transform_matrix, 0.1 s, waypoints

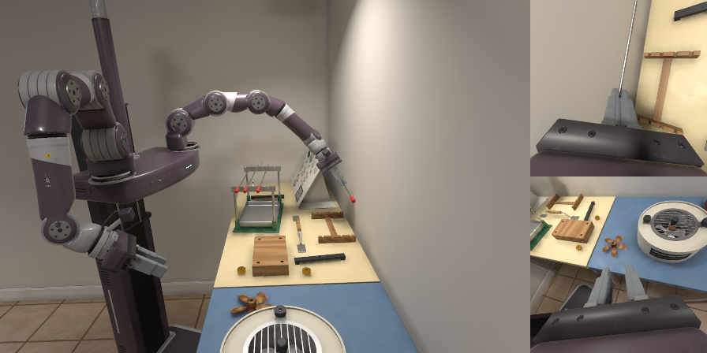R 330 -359 218, 58 50 -64, 65 -76 0, 26. L 671 381 203, 60 -17 -78, -79 -23 -56, 4. Base. Camera 800 -876 631, -33 89 -30, 94 33 -5
right matrix: 0.490 0.648 0.584 0.330 0.417 -0.762 0.496 -0.359 0.766 0.000 -0.643 0.218; gripper: 0.026
left matrix: 0.088 -0.793 0.603 0.671 -0.957 -0.235 -0.169 0.381 0.276 -0.562 -0.780 0.203; gripper: 0.004
base: 0.000 0.000 0.000

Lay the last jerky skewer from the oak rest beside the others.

right matrix: 0.488 0.650 0.582 0.329 0.419 -0.760 0.497 -0.359 0.765 0.001 -0.644 0.219
left matrix: 0.049 -0.803 0.595 0.626 -0.958 -0.206 -0.199 0.401 0.282 -0.560 -0.779 0.314; gripper: 0.000
